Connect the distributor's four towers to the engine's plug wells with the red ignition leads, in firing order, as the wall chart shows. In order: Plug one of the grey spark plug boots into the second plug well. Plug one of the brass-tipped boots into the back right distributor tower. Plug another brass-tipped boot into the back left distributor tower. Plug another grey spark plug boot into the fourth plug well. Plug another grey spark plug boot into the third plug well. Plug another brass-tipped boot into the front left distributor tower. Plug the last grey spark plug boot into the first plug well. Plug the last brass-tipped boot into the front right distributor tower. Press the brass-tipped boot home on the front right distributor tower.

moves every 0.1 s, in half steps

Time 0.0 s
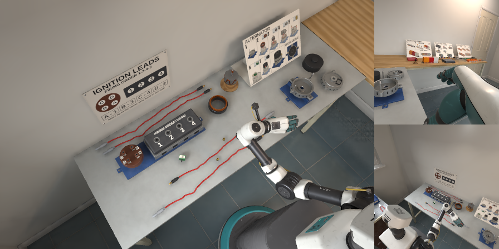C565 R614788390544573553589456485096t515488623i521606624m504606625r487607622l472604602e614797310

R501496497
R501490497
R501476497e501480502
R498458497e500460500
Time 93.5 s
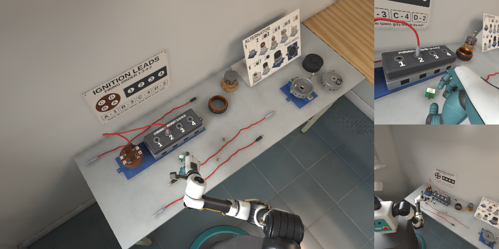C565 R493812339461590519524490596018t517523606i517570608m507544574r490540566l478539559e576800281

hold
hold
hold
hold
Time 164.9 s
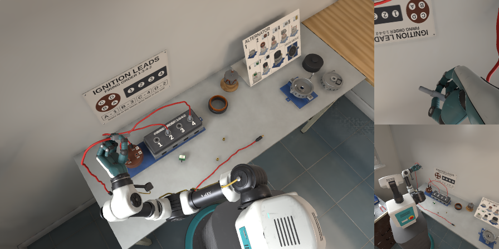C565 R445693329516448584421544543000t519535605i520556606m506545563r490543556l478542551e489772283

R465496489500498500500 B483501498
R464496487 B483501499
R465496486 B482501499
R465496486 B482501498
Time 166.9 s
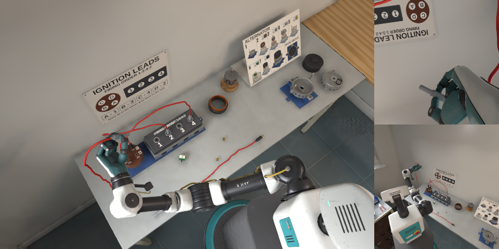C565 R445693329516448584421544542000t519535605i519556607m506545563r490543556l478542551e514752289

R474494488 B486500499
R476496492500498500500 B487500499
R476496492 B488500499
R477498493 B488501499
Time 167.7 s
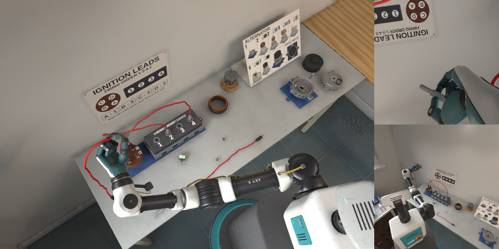C565 R445693329516448584421544542000t520535605i519556607m506545563r490543556l478542551e520742290

R486498497 B492500499
R488496496 B493500499
R491496494 B494500499
R491496494 B494501500
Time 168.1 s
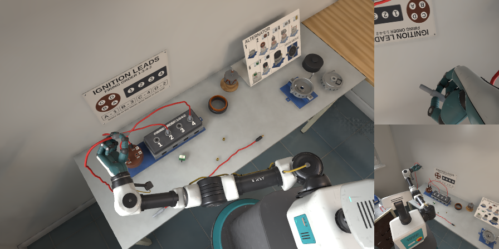C565 R445693330516448584421544543000t520535605i519556607m506545563r490543556l478542551e523738291

R494494494 B495501500
R496496493 B496500500
R498496497
B498500500
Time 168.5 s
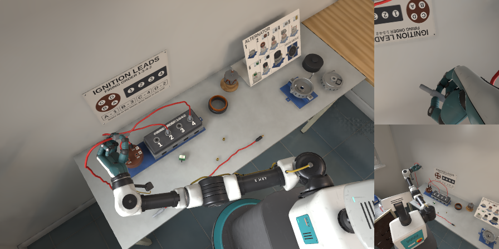C565 R445693330516448584421544543000t520535605i519556607m506545563r490543556l478542551e524736291

R500496500
hold
hold
hold
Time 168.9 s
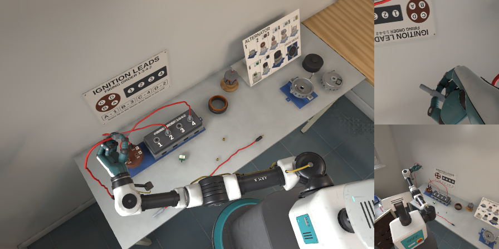C565 R445693330516448584421544542000t520535605i519556607m506545563r490543556l478542551e524736291

hold
hold
hold
Rt502516492i503486491
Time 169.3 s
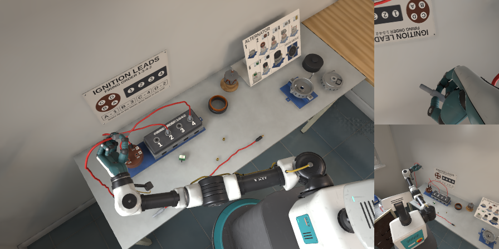C565 R445693330516448584421544542000t520535605i519556607m506545563r490543556l478542551e524736291

hold
hold
hold
hold
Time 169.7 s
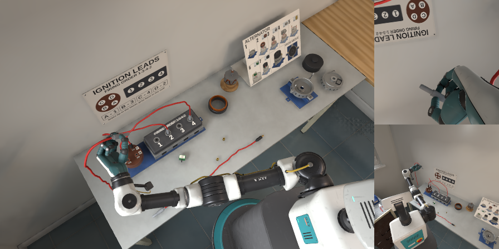C565 R445693330516448584421544542000t519535605i519556607m506545563r490543556l478542551e524736291

hold
hold
hold
hold
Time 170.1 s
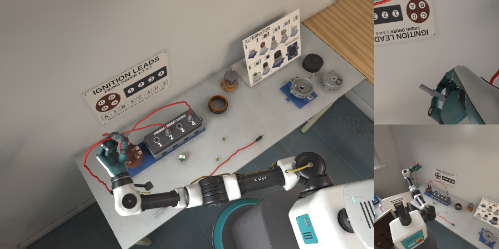C565 R445693330516448584421544542000t519535605i519556607m506545563r490543556l478542551e524736291

hold
hold
hold
hold
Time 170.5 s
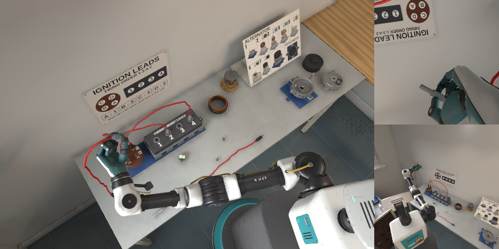C565 R445693330516448584421544542000t519535605i519556607m506545563r490543556l478542551e524736291

hold
hold
Rt501515492
hold
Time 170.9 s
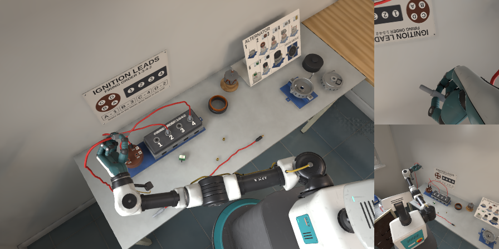C565 R445693330516448584421544542000t519535605i519556607m506545563r490543556l478542551e524736291

hold
hold
hold
hold
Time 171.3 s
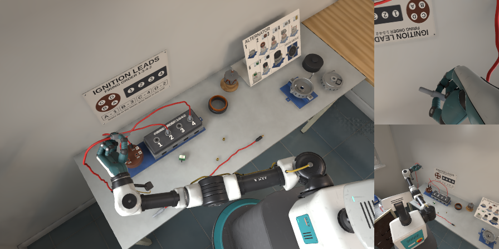C565 R445693330516448584421544542000t517535605i519556607m506545563r490543556l478542551e524736291

hold
hold
hold
hold
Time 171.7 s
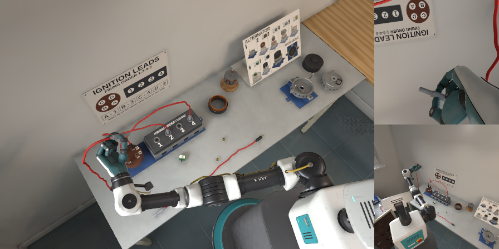C565 R445693330516448584421544542000t517536605i519556607m506545563r490543556l478542551e524736291

hold
hold
hold
hold
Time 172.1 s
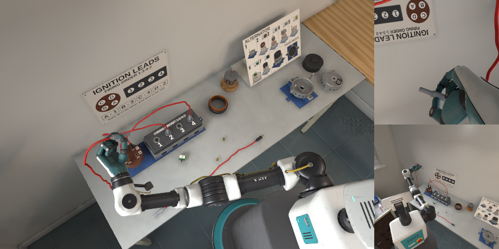C565 R445693330516448584421544542000t517536605i519556607m506545563r490543556l478542551e524736291

hold
hold
hold
hold
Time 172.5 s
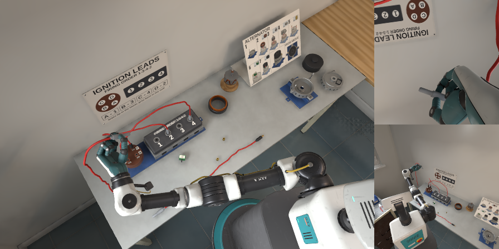C565 R445693330516448584421544542000t517536605i519556607m506545563r490543556l478542551e524736291

hold
hold
hold
hold
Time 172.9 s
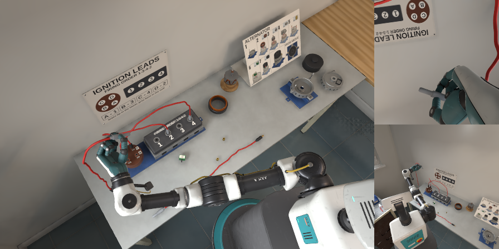C565 R445693330516448584421544542000t517536605i519556607m506545563r490543556l478542551e524736291

hold
hold
hold
hold
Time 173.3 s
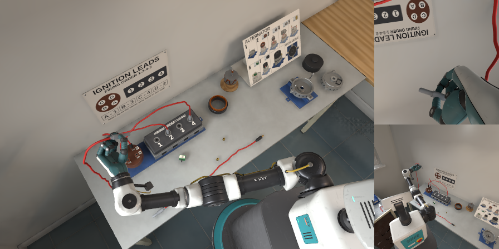C565 R445693330516448584421544542000t517536605i519556607m506545563r490543556l478542551e524736291

hold
Rt504515492i503485490
hold
hold
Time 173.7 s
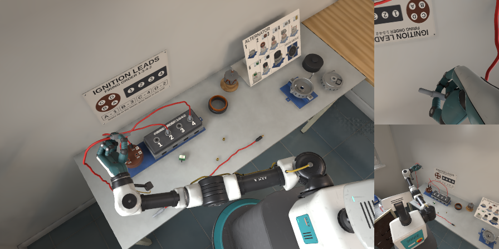C565 R445693330516448584421544542000t517536605i519556607m506545563r490543556l478542551e524736291

hold
hold
hold
hold
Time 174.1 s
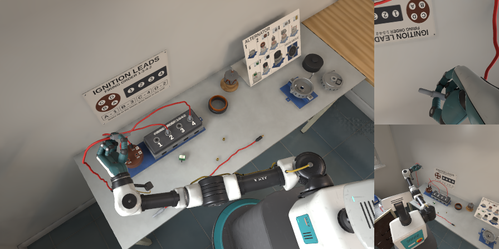C565 R445693330516448584421544542000t517536605i519556607m506545563r490543556l478542551e524736291

hold
hold
hold
hold
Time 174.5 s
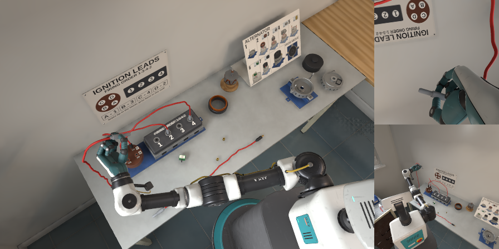C565 R445693330516448584421544542000t517536605i520556607m506545563r490543556l478542551e524736291

hold
hold
hold
Rt505515492
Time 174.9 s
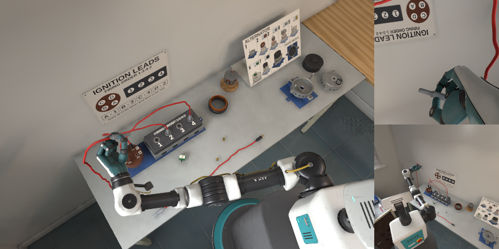C565 R445693330516448584421544542000t517536605i520556607m506545563r490543556l478542551e524736291

hold
hold
hold
hold
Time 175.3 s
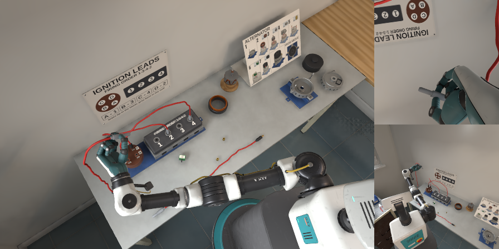C565 R445693330516448584421544542000t518535605i520556607m506545563r490543556l478542551e524736291

hold
hold
hold
hold
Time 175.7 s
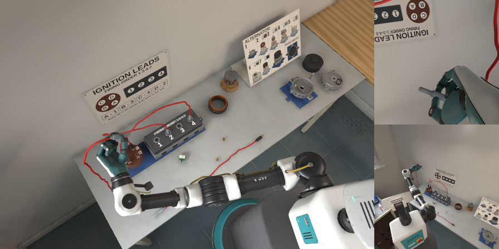C565 R445693330516448584421544542000t518535605i520556607m506545563r490543556l478542551e524736291

hold
hold
hold
hold
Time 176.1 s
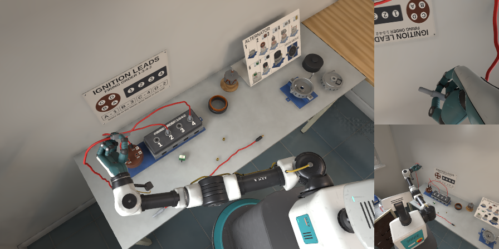C565 R445693330516448584421544542000t518535605i520556607m506545563r490543556l478542551e524736291

hold
hold
hold
hold
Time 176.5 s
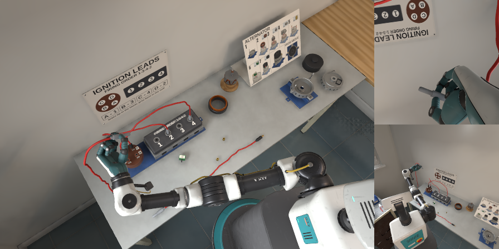C565 R445693330516448584421544542000t518535605i520556607m506545563r490543556l478542551e524736291

hold
hold
hold
hold
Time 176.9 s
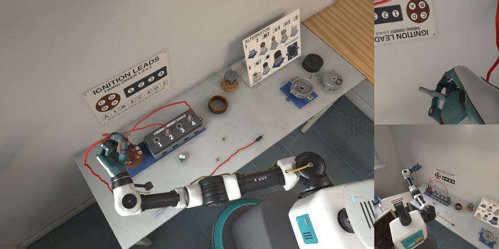C565 R445693330516448584421544542000t518535605i520556607m506545563r490543556l478542551e524736291

hold
hold
hold
hold
